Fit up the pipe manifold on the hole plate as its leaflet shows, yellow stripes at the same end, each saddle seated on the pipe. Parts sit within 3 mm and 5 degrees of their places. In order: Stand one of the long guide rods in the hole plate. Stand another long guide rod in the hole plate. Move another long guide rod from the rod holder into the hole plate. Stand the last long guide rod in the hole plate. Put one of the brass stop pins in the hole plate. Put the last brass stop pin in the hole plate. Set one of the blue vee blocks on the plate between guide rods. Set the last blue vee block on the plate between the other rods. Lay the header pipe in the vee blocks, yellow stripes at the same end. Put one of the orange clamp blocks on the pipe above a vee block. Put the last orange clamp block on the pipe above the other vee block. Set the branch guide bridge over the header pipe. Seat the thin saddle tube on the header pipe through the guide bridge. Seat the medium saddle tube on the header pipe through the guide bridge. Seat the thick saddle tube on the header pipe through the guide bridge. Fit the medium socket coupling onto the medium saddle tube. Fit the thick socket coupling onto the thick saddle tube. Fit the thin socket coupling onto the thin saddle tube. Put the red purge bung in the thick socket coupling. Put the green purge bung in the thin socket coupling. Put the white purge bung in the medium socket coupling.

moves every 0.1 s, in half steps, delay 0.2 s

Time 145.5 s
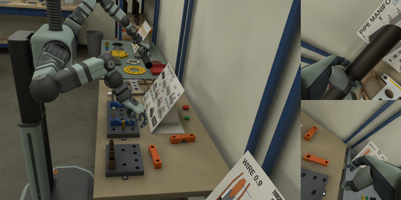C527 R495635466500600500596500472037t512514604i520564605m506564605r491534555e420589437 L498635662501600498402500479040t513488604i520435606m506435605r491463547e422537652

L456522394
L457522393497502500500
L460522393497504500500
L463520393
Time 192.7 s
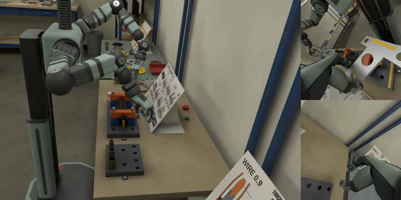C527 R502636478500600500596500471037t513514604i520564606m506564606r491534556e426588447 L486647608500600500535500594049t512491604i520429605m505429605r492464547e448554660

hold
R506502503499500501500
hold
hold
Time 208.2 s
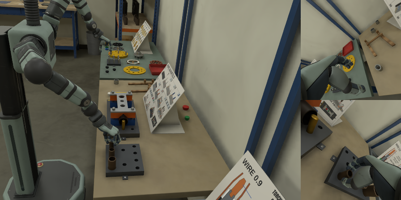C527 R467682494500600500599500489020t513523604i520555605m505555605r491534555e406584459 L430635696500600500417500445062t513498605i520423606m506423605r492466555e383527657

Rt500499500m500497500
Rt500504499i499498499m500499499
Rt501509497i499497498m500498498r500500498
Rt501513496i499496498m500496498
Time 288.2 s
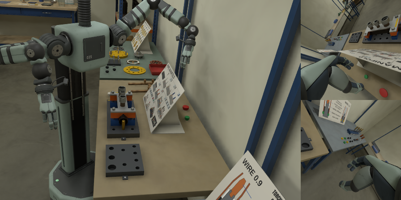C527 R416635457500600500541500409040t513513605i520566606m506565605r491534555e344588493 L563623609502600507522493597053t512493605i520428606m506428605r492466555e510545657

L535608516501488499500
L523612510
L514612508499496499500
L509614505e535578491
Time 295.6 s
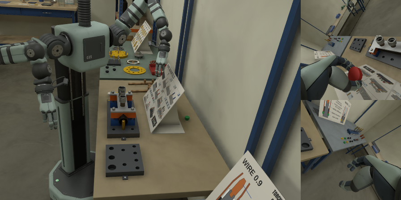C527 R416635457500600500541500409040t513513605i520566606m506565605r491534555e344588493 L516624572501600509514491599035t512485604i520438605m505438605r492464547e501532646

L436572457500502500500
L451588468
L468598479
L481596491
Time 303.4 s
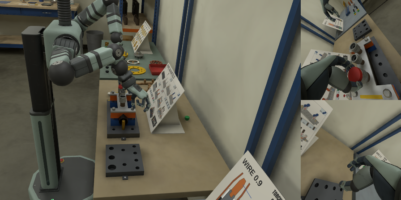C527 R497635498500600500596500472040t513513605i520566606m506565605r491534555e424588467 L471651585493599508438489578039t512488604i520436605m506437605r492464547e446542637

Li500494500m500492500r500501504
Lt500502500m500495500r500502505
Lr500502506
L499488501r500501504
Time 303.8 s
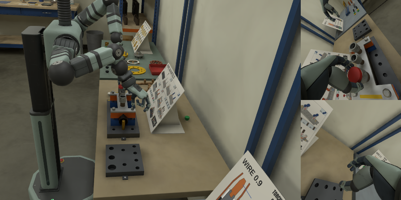C527 R497635498500600500596500472040t513513605i520566606m506565605r491534555e424587467 L471651585493599508438489578049t512492604i520431605m506430605r492465550e446542637

L499468501r500500503
L498454517t500495500i500504500m499503500r500500502
L499452545500502500500t500496500i500502500m499501500
L502464572t500492500i500503500m500503500r500500499
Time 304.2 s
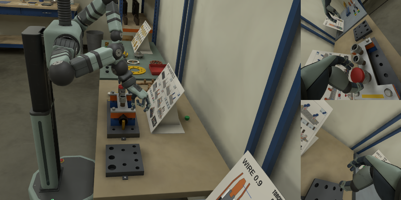C527 R498635498500600500596500472040t513513605i520566606m506565605r491534555e424588467 L471646585493599508438489578048t512491604i520431605m506430605r492466555e443538639

L504476588500504500500t500498500r500500501
L504486596500504500500t500498500i500502500m500501500r500500501
L504490599500504500500t500502500i500501500m500501500r500500501
L503492598500504500500
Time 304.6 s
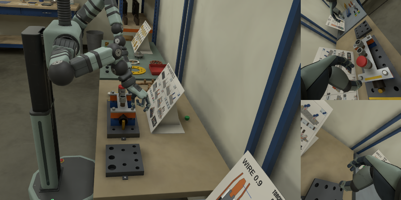C527 R497635499500600500596500472040t513513605i520566606m506565605r491534555e424587467 L472640605493599508440489579040t513486604i520434605m505433605r492466556e437534655

L503494595500504500500e472508583
L502494583
L502494572500502500500
L501496547
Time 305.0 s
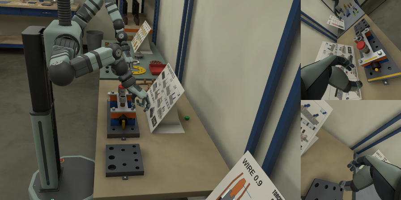C527 R497635499500600500596500472040t513513605i520566606m506565605r491534555e424588467 L473639621493599508442490581041t512487604i520434605m505434605r492466556e431535672

L499498521
hold
hold
hold
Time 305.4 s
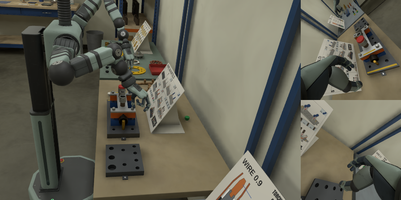C527 R497635499500600500596500472040t513513605i520566606m506565605r491534555e424588467 L473639627493599508443490581041t512487604i520434605m505434605r492466556e429536676

L497500503 B501500498
B503500491
B506499480
B509498468
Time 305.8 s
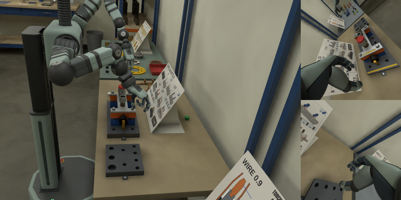C527 R497635498500600500596500471040t513513605i520566606m506565605r491534555e423588467 L474639627493599508443490582041t512487604i520434605m505434605r492466556e430536676

B512498457
B515498448
B518497440
B520496432
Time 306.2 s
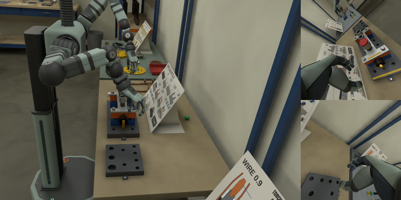C527 R491635485500600500592500460040t513513605i520566606m506565605r491534555e414588462 L483639615494599509453490588041t512487604i520434605m505434605r492466556e444536669

B521496426
B522496423
B523496420
B524495416
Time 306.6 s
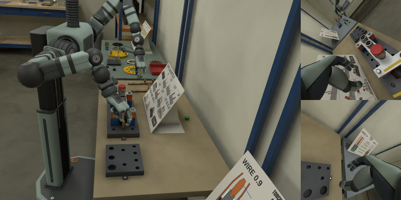C527 R473635461500600500580500440040t513513605i520566606m506565605r491534555e396588458 L496639590496599510475489596041t512487604i520434605m505434605r492466556e468536654

B524495417
B523495418
B522496422
B521496426
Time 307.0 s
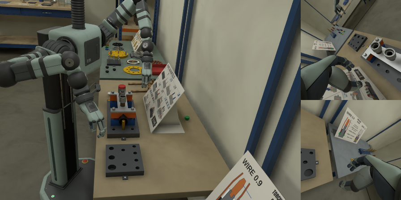C527 R453635444500600500565500424040t513513605i520566606m506565605r491534555e374588457 L503639565499599510496489599041t512487604i520434605m505434605r492466556e491536630

B520497433
B517497441
B514498450
B512498459
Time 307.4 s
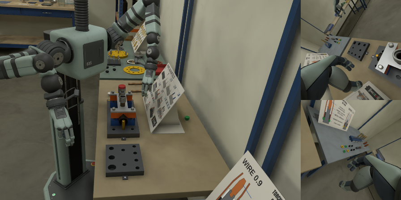C527 R429635431500600500548500412040t513513605i520566606m506565605r491534555e357588460 L504639538501599511517489598041t512487604i520434605m505434605r492466556e505535607

B509499469
B506499480
B503500491
hold
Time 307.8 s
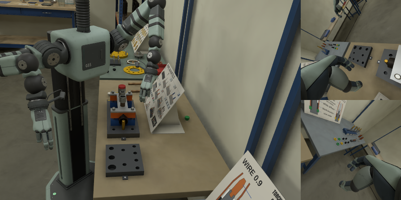C527 R419635427500600500540500408040t513513605i520566606m506565605r491534555e348588463 L502639529502599510525489596041t512487604i520434605m505434605r492466556e511535595

hold
hold
hold
hold
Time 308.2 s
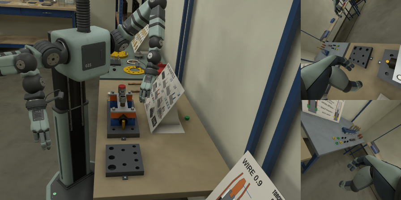C527 R420635428500600500540500408040t513513605i520566606m506565605r491534555e348588463 L503639529502599510525490596041t512487604i520434605m505434605r492466556e511536594

L510474509
L525448523
L550438540499502499500
L572448558500504500500
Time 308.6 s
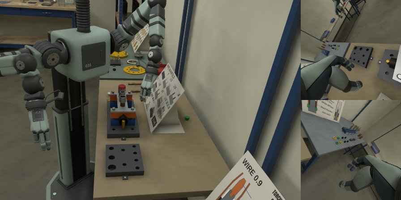C527 R420635427500600500540500408040t513513605i520566606m506565605r491534555e348588463 L505634530502599510525490596041t512487604i520434605m505434605r492466556e509533599

L585462567500504500500
L592470568500504500500
L592478568500506500500
L592480568500506500500
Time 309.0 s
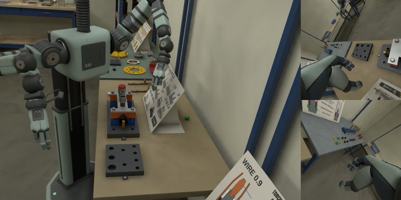C527 R420635428500600500540500408040t513513605i520566606m506565605r491534555e348588463 L524625545502600510528490595041t512487604i520434605m505434605r492466556e508533615

L591480570500504500500
L591480570499504499500
L588482570499504499500
L591484570500504500500
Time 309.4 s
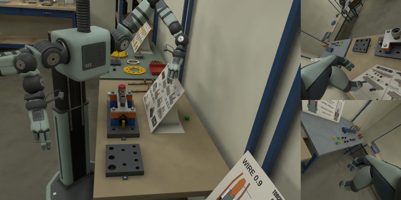C527 R420635428500600500540500408040t513513605i520566606m506565605r491534555e348588463 L540621557502600509531491595041t512487604i520434605m505434605r492466556e509536623

L592494568500504500500
L589512566500504500500
L575544558501504499500
L560574547501504499500
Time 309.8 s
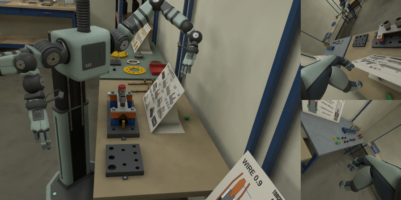C527 R420635428500600500540500408040t513513605i520566606m506565605r491534555e348588463 L559620571503600508534492594041t512487604i520434605m505434605r492466556e513541624

L542596534
L531606523
L519612515499500499500
L512612511499502499500
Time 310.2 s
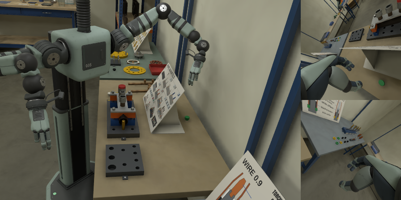C527 R420635428500600500540500408040t513513605i520566606m506565605r491534555e348588463 L570639578503600509536491593041t512487604i520434605m505434605r492466556e523552621

L506612508
L505608507e533578487
L502594504e525570490
L500574503e518558492
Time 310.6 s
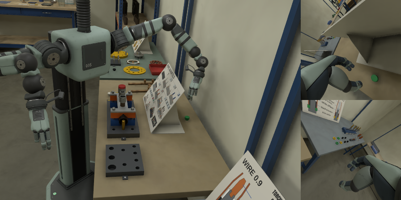C527 R420635428500600500540500408040t513513605i520566606m506565605r491534555e348588463 L572663580503600508537491593041t512487604i520434605m505434605r492466556e531567619

L499540501
L497514500
hold
hold
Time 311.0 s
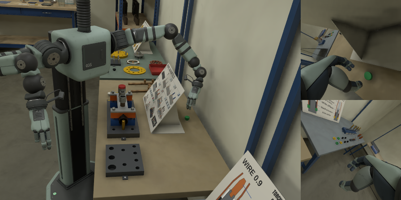C527 R420635428500600500540500408040t513513605i520566606m506565605r491534555e348588463 L572673581503600508537491593041t512487604i520434605m505434605r492466556e533575618

hold
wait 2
L497496500
hold
L497498500
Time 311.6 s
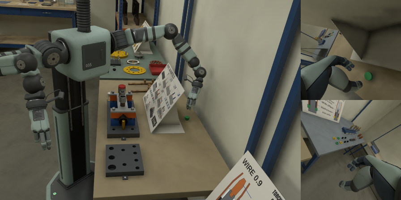C527 R420635428500600500540500408040t513513605i520566606m506565605r491534555e348588463 L572673580503600508537491593041t512487604i520434605m505434605r492466556e533575618

hold
hold
L499522501
L499544501
L497556503
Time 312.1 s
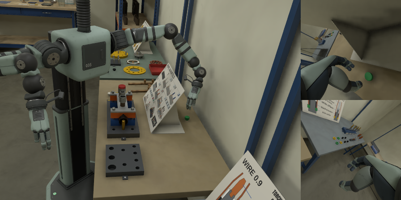C527 R420635428500600500540500408040t513513605i520566606m506565605r491534555e348588463 L572674580504600508537491593041t512487604i520434605m505434605r492466556e533576617

L499550501
L499532501
hold
hold
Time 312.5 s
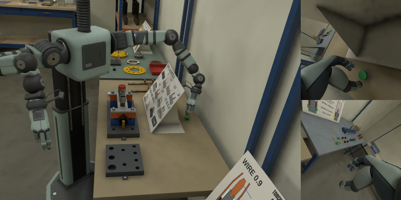C527 R420635428500600500540500408040t513513605i520566606m506565605r491534555e348588463 L572684580503600508537491593041t512487604i520434605m505434605r492466556e535584615

hold
hold
L496514504
L493530505499500501500
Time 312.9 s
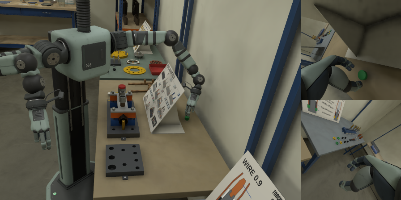C527 R420635428500600500540500408040t513513605i520566606m506565605r491534555e348588463 L572684580503600508537491593041t512487604i520434605m505434605r492466556e535584615

L493538505
L496536504t500498500i500502500m500501500
L497524503t500495500i500505500m500504500
L497512500i500505500m500504500
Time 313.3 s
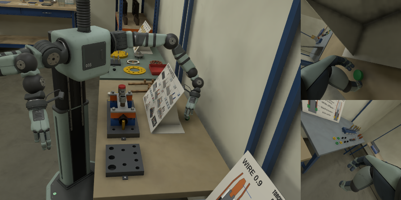C527 R420635428500600500540500408040t513513605i520566606m506565605r491534555e348588463 L571691581503600508537492593040t512487604i520435605m505434605r492466556e535590614

Lt500496500i500505500m500504500
Lt500496500i500505500m500504500
Lt500496500i500505500m500504500
Lt500496500i500505500m500504500
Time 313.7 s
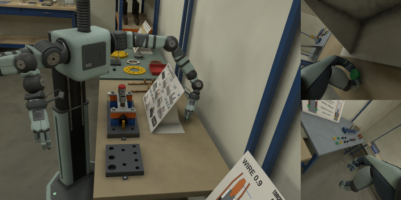C527 R420635428500600500540500408040t513513605i520566606m506565605r491534555e348588463 L571693581503600508537492593029t513482604i520441605m505439605r492466556e535592614

Lt500499500i500503500m500504500
Lt500501500i499500500m500504501
Lm500504501
Lt500497500i500502500m500500499
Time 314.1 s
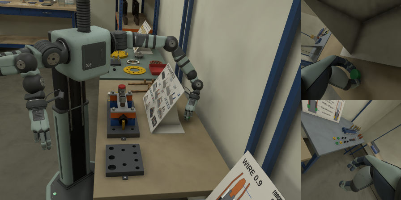C527 R420635428500600500540500408040t513513605i520566606m506565605r491534555e348588463 L571693581503600508537492593025t512481605i520444606m505444605r492466556e535592614

Lt501491499i500505499m500501499r500500499
Lt501492499i500504499r500500497
Lt501493498m500502499
Lt501492498i499505499m500503499r500500497
